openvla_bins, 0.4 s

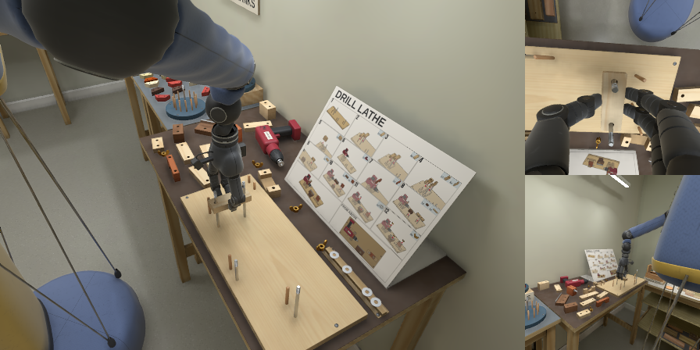R -88 58 948, -2 77 64, -48 -57 67, 31, tips 0 -27 176, 15 27 178, -15 27 178. Base. Camera 749, 0 -78 -63

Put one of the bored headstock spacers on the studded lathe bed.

128 157 151 128 128 128 28 128 128 128 128 128 128 128 128 128 128 128 128
